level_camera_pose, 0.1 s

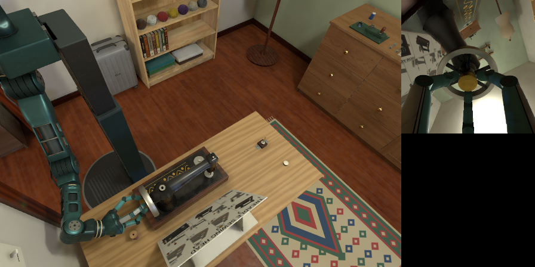R -203 914 261, 81 0 59, -28 -88 39, 40, tips 0 -29 151, 24 14 151, -25 14 151. Base. Camera 1113, 2 84 55, 100 -3 0
R449728315581500559472412539040t500500500i500500500m500500500 B500500500

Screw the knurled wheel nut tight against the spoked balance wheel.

R449728315581500558452444568045t500498501i503501501m499501501
